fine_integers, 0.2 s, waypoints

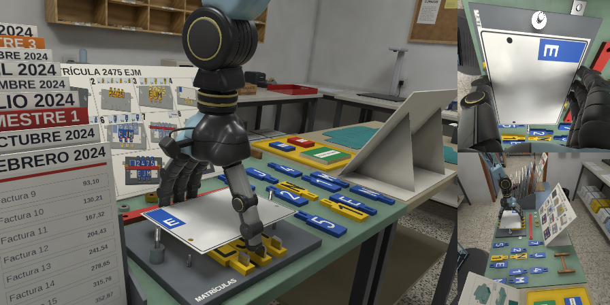R 571 248 63, 4 -5 -100, 96 28 2, 152, tips 0 -93 175, 30 87 177, 0 86 178, -30 86 179. Base. Camera 97 511 335, 82 -49 -29, -49 -87 9
57098,24831,6323,18533,24667,-245,15230,0,-9308,17540,3034,8743,17699,0,8628,17759,-3034,8581,17921,0,0,0

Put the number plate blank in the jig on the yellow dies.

57077,24750,5306,18530,24650,-302,14058,0,-5682,18544,3034,6162,18292,0,6252,18254,-3034,7281,18269,1,1,-1
